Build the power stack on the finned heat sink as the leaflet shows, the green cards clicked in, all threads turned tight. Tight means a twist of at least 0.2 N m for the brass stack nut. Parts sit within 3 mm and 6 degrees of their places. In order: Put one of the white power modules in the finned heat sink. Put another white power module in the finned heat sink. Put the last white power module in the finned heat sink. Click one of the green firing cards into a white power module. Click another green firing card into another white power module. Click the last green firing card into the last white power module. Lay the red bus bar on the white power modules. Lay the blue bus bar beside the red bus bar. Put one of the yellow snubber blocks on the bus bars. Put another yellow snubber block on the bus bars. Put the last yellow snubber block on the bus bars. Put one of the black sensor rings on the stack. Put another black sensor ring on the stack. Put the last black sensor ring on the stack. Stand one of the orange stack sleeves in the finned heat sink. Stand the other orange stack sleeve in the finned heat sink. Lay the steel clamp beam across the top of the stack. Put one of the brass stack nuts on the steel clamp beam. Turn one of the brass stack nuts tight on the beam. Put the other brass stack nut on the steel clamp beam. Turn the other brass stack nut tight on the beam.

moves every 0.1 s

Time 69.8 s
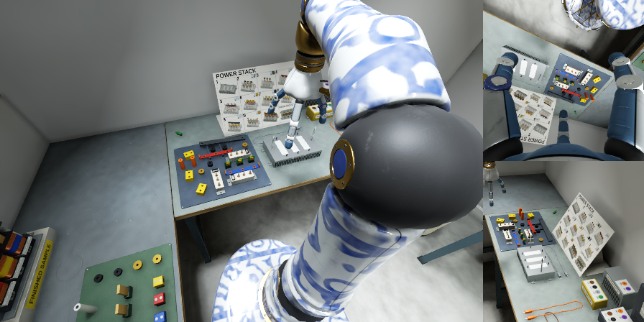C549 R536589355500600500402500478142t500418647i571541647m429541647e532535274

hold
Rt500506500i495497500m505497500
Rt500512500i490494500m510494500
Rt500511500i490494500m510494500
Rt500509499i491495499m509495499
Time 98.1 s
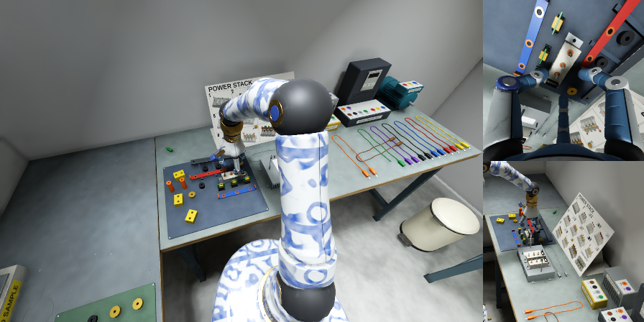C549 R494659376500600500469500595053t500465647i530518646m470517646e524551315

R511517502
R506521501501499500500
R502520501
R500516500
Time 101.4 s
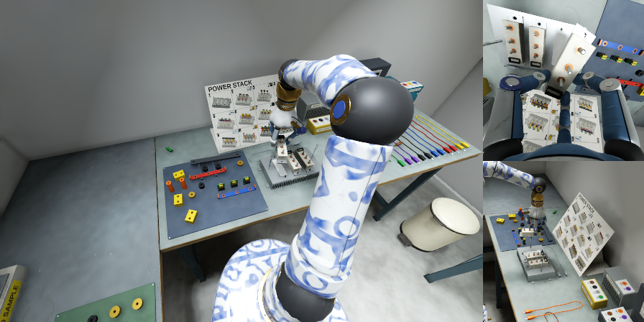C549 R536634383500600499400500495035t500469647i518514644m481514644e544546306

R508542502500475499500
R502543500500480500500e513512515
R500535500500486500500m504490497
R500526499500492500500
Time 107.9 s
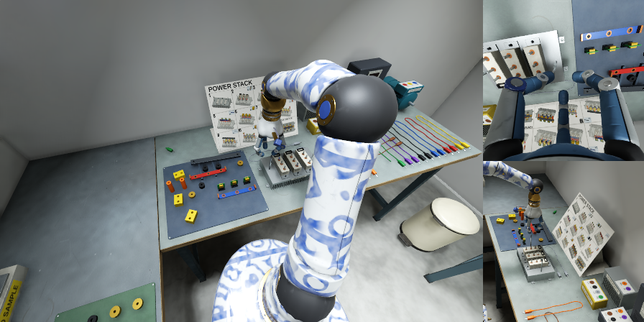C549 R523640376501600495408502539031t500475646i521512646m480511646e540545306

R474516484502534500500t500501500i499499500m501499500
R475518484502534500500t500505499i495497498m505497498
R474520485502533500500t500499501i503502501m496503502
R476524486501532500500t500499501
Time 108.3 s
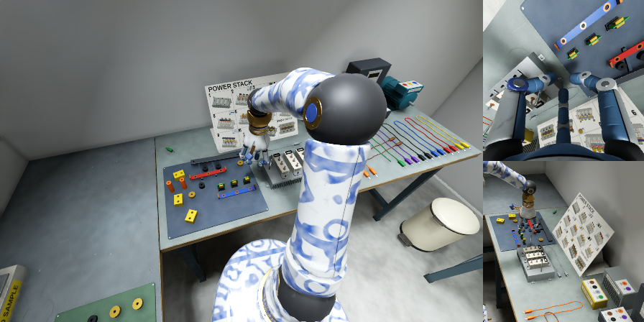C549 R514647371500600498432501574023t500479646i517510645m484509645e534544303

R478530487501531500500i503502502
R483531490501527500500i502501501
R491527495501519500500
R498518498500511500500
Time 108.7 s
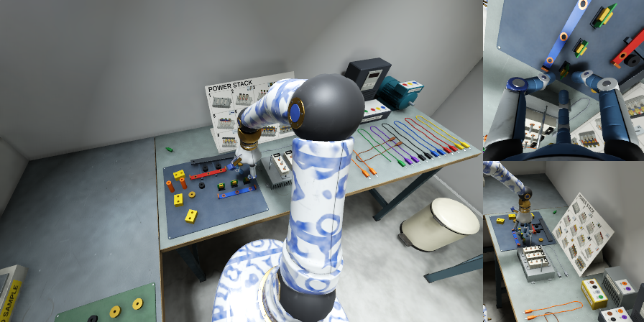C549 R507660366500600500466500594030t500477647i520512646m480512646e529545306

R500508500
R500501500
hold
Rm499500500
R500500500
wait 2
R500505500
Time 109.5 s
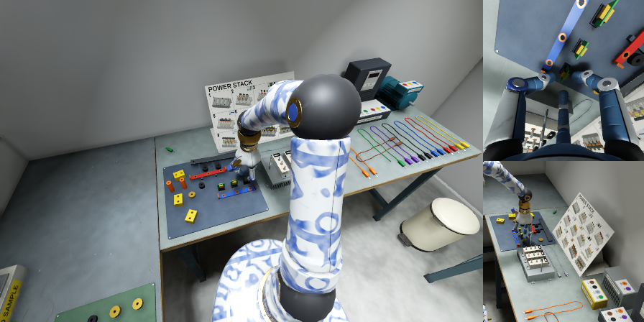C549 R507661366500600500468500595031t500477647i520512646m480512646e529546308

R499510499501500500500
R499514499
R500514499
R500512501
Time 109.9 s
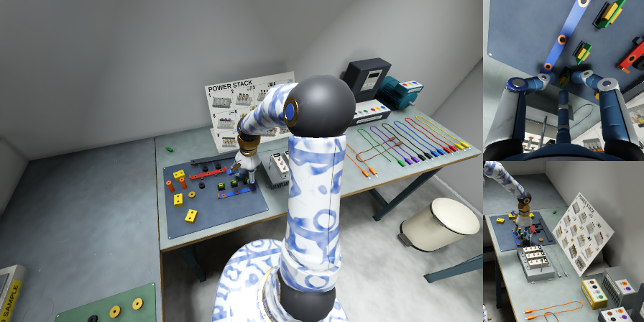C549 R507666366500600500468500595031t500477647i520512646m480512646e528547310

R500509501
R500505500
hold
hold
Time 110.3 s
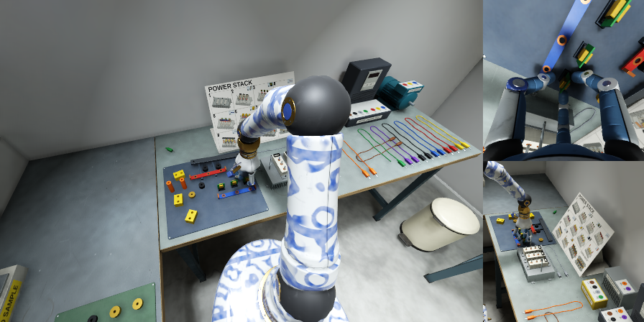C549 R507669366500600500468500595031t500477647i520512646m480512646e528548312

hold
Rt500505500i496498500m504498500
hold
Rt500505500i496498500m504498500
Rt500505500i496497500m504498500
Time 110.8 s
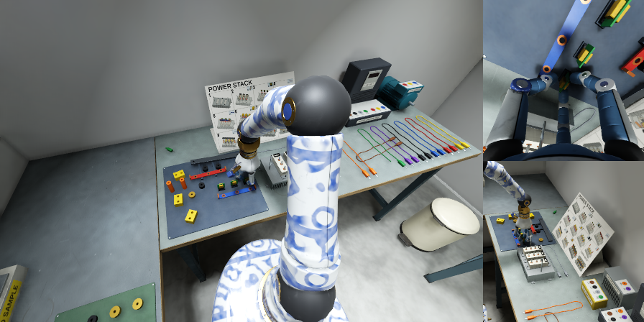C549 R506669366500600500468500595023t500482647i517510647m483510646e528548312

Rt500505500i496497500m504498500
Rt500505500i496497500m504497500
Rt500505500i496498500m504497500
Rt500501500i499500500m501499500
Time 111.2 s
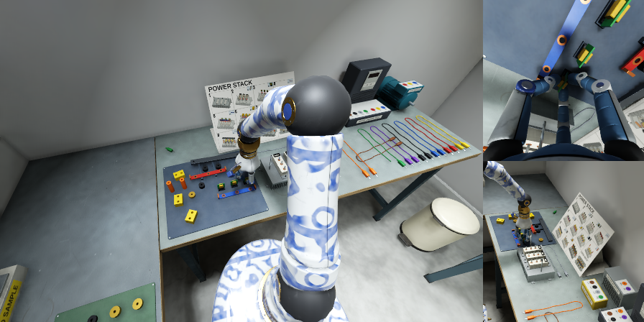C549 R506668366500600500468499595014t500487647i514508647m486508647e528548312

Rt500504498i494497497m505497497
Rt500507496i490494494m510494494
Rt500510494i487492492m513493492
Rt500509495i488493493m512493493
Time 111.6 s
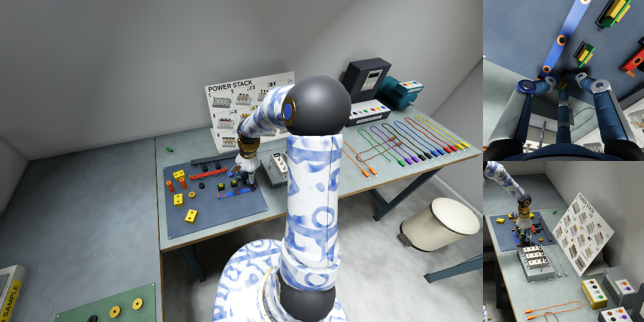C549 R506669366500600500468500595012t500488646i513507646m487508646e528548312

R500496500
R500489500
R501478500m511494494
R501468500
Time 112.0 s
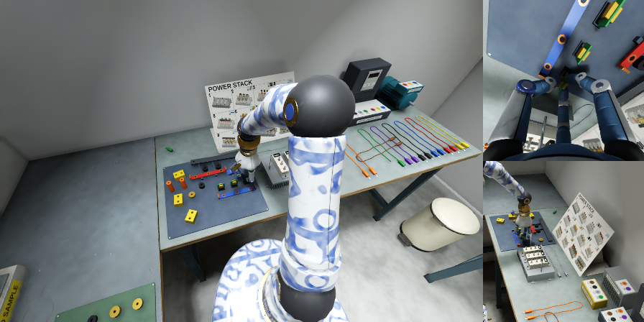C549 R507664366500600501468499595011t500488646i513507646m487507646e529547309

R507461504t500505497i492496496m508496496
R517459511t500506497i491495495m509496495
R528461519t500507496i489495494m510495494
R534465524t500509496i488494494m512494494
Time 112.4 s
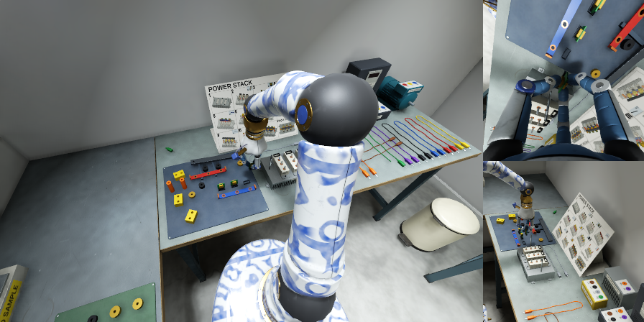C549 R513648371500600501468499595012t500488646i513507646m487507646e531543302

R538469527
R540472528t500508496
R540479528
R541487528500499500500
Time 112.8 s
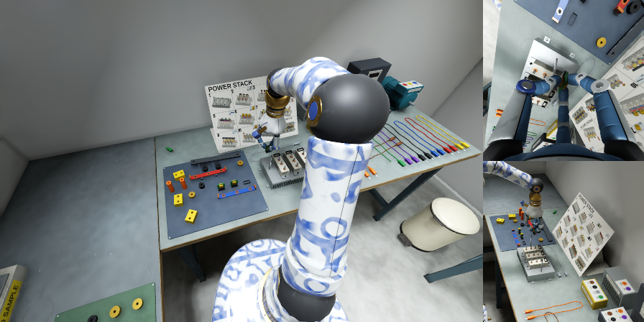C549 R529636382499600500468500595011t500488646i513507646m487508646e536545306

R534504523
R518524513e511511517
R505532504e507509513
R500527500t500507497i489495494m511495495
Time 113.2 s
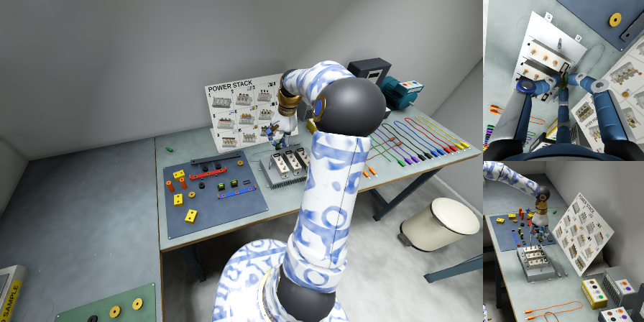C549 R538643388499600500467500594011t500488646i513507646m487508646e541549312

R499517499t500508496i488494493m512494494
R499507500t500505498i491496496m508497496
hold
hold
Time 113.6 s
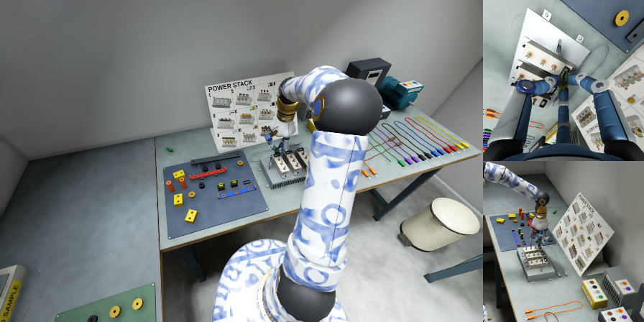C549 R538647388500600500467500594012t500488646i513507646m487508646e541550314

hold
hold
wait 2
R499502501497502499500
R499504503496503498500
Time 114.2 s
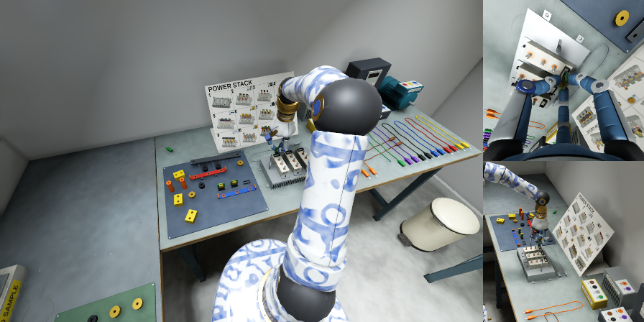C549 R538647388500600499468501595012t500488646i513507646m487508646e541551315

R499504503497502498500
hold
R500500500
hold
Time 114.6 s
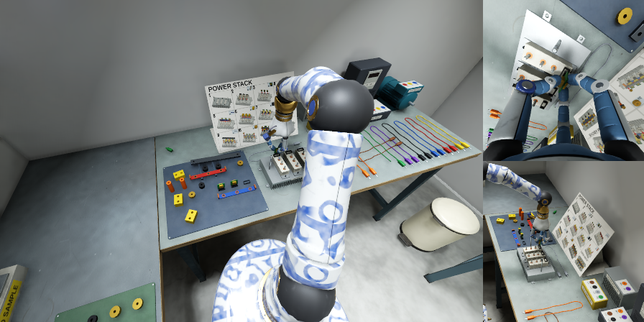C549 R537648389502600496469504595012t500488646i513507646m487508646e540552317

hold
hold
hold
R500500500499501501500
R500501501
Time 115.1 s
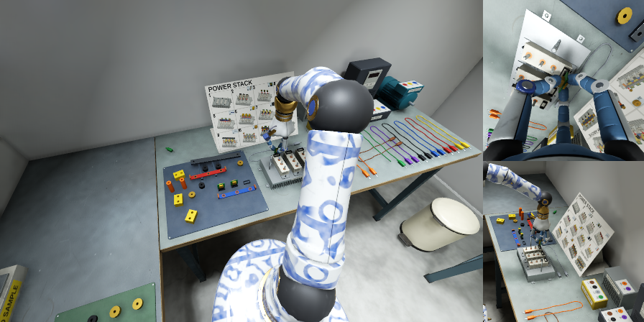C549 R537649389501600496470504595012t500488646i513507646m487508646e540552317

R500503501
R500504500500500501500
R500505499
R500505500i490496495m509496496
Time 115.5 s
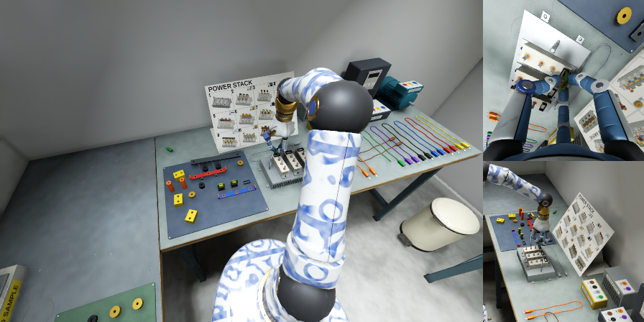C549 R537650389500600495470504595012t500488646i513507646m487508646e541553318

R500505500t500506497i488495494m510496495
Rt500507496i487495493m511495494
Rm512494494
Rt500507497
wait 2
Rt500512494i481491488m518491490
R501505499t500516491i475488483m523488485
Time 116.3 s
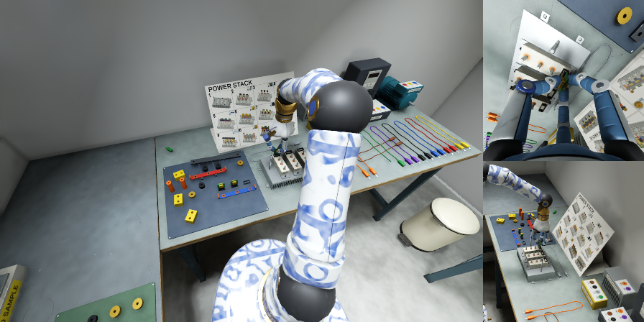C549 R537650389500600496470504595011t500489645i512507646m487508645e541553318

R501508499t500517491m524488485
R501510499
R501512499
R501514500t500516490i477486484m523486484
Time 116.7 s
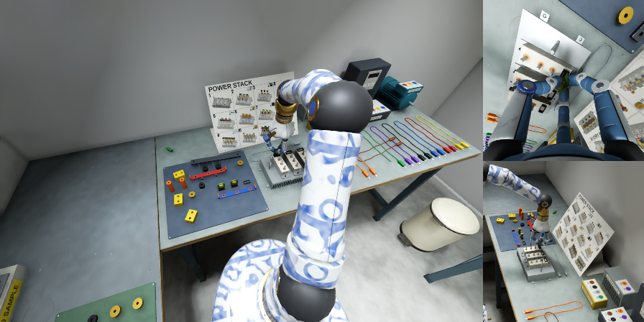C549 R537651389500600496470504595010t500490645i512507645m488508645e541553318

hold
R501512499
hold
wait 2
R500503499
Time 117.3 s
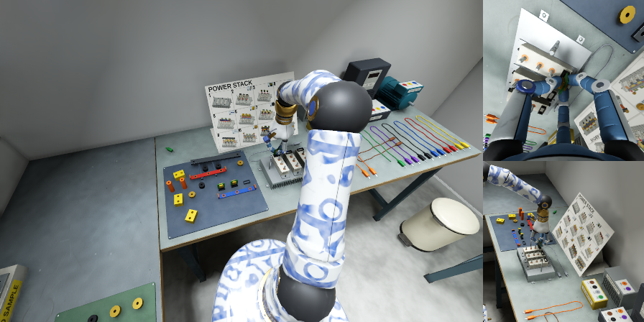C549 R537652389500600496470504595010t500490644i512507645m488508645e541554319

R500499499
R500498499
hold
Rt500512494i483491490m517490491
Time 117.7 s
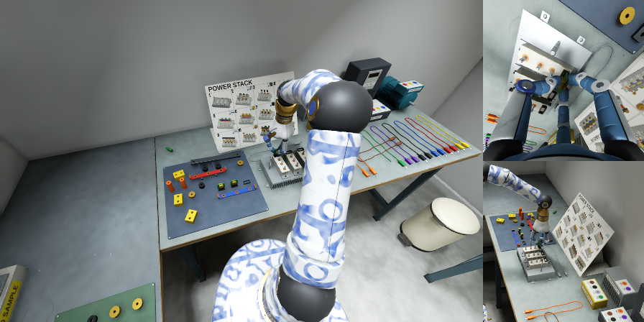C549 R537652389500600495470504595010t500489645i512506645m488508645e541553318

Rm516490491
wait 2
Rt500506497i491495496m509495496
Rt500500499i499500500m501500500
Rt500499500i501500500m499500500
Rt500499500i501501500m499501500
Rt500498500i502501500m498501500
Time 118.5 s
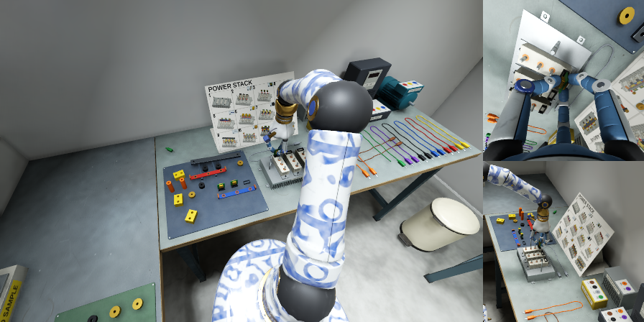C549 R537651389500600495470504595015t500487646i514508646m486509646e541553318

Rt500497500
Rt500492501i506504500m494503500
Rt500492501m493503500
Rm495502500
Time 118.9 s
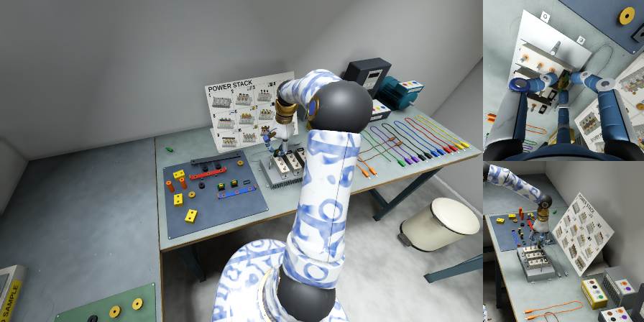C549 R537651389500600495470504595028t500479646i519511646m480512646e541553318

Rt500497500i502501500m498501500
R500496500
R500489500
R500478500
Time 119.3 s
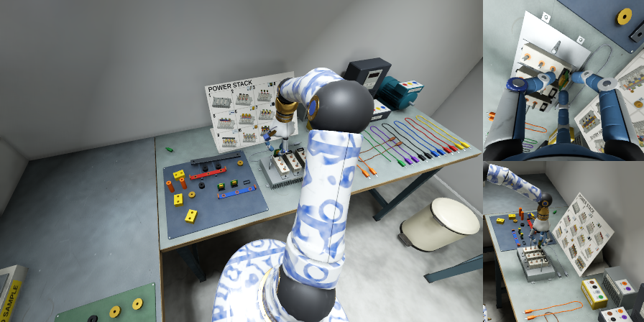C549 R537648389500600495470504595031t500477646i520512646m479512646e541553317

R500466500
R491467494
R476478485501500500500
R463494477
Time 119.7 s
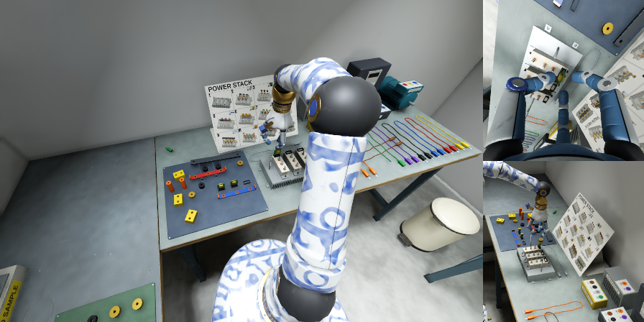C549 R531637385500600497470503595031t500477646i520512646m479512646e538548311

R457509474501499500500
R456518474501499500500
R457522474
R457522473501500500500
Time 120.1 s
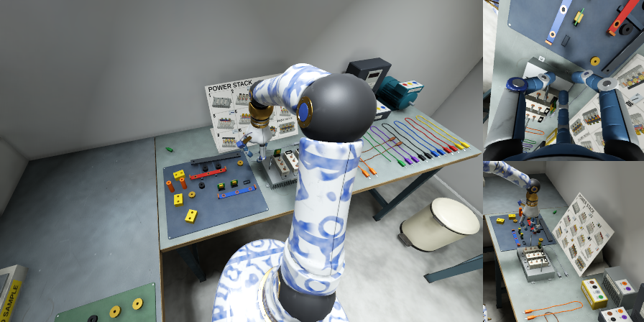C549 R513645374501600498469502595031t500477646i520512646m479512646e532544305

R457523474
R459525475501499501500
R463528477
R472526482
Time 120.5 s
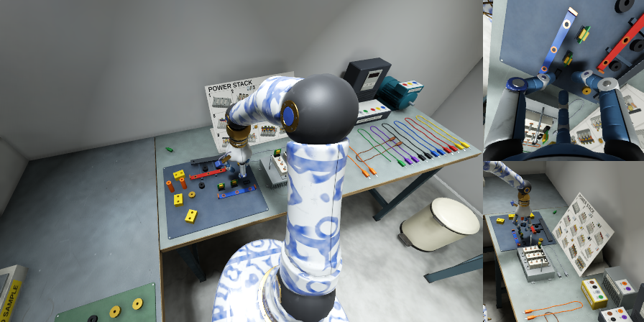C549 R497656364500600499469501595031t500477646i520512646m479512646e526544304

R483523490
R492516495
hold
R500501500501500500500
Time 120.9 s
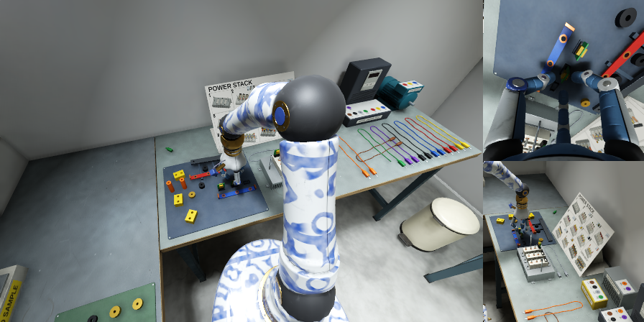C549 R494661362500600500469500595031t500477646i520512646m479512646e524546307

hold
hold
hold
R500505500
R500510501
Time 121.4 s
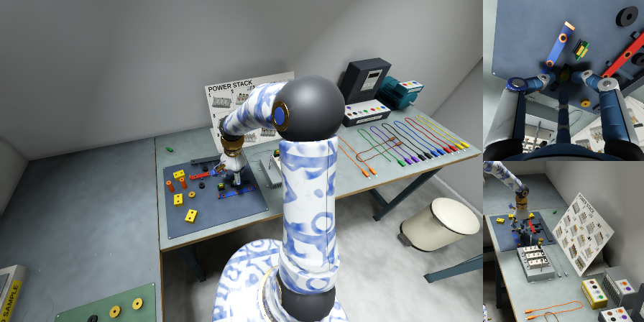C549 R494662362500600500469500595031t500477646i520512646m479512646e524546307

R500514501
R500514501
R500512500
R500509500
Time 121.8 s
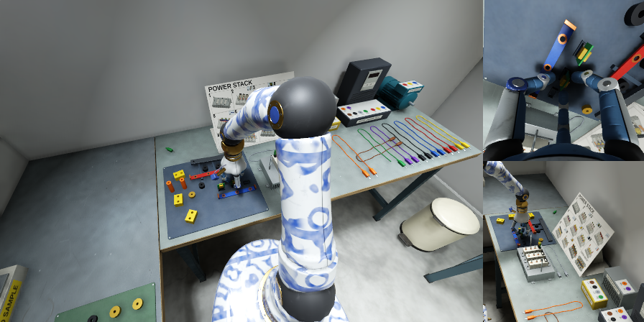C549 R494668362500600500468500595031t500477646i520512646m479512646e523548311

hold
R500501500
hold
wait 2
Rt500505500i496498500m504498500
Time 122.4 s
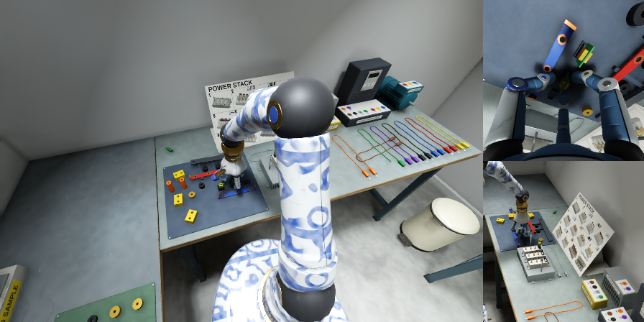C549 R494669362500600500468500595031t500477646i520512646m479512646e522549311

hold
hold
Rt500505500i496498500m504498500
Ri496498500m504498500
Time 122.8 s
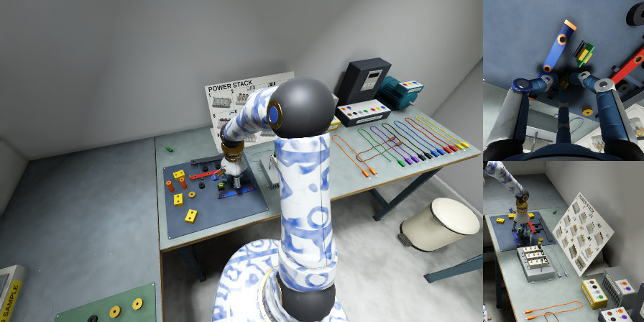C549 R494669362500600500468500595019t500483646i516509646m484510646e522549311

Rt500504500i496498500m504498500
Rt500505500i496498500m504497500
Ri496497500m504497500
Rt500501500i499499500m501499500
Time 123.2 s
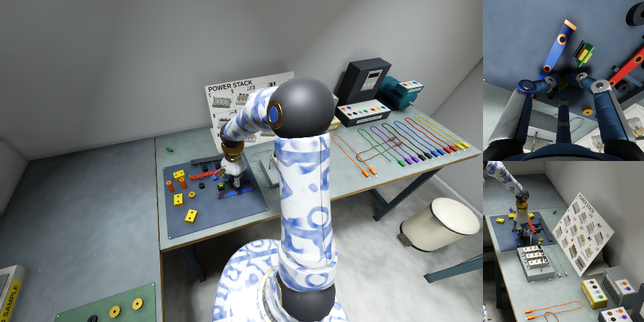C549 R494668362500600500468500595014t500487647i513508647m486508647e522549311

Rt500503498i494496497m506497497
Rt500507496i490494494m510494494
Rt500510494i487493492m513493492
R500496500t500509495m512493493
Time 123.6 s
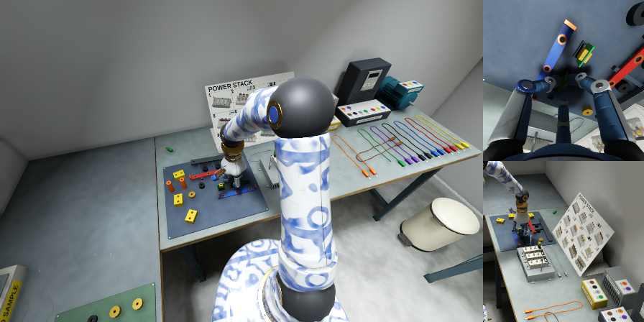C549 R494669362500600500469500595011t500488646i512507646m487507646e522549311

R500489500
R500479500
R500470500
R505462502499499500500
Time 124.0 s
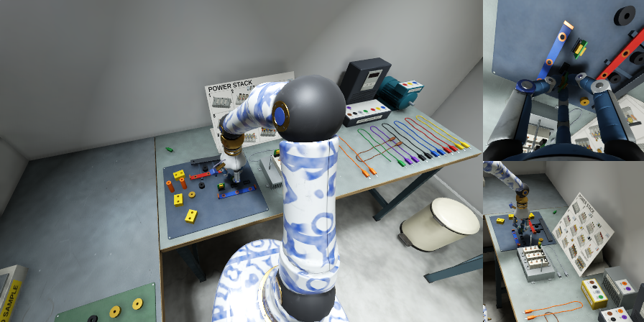C549 R494659362500600500468500595011t500488646i512507646m487507646e524546307

R513458506
R523460512
R534468517500500500500
R541476521
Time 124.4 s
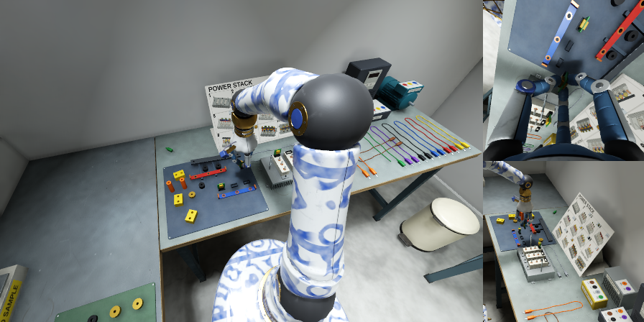C549 R505644368500600500468500595011t500488646i512507646m487507646e528542300

R544481523
R545483524
R546484524
R546484524e517505511
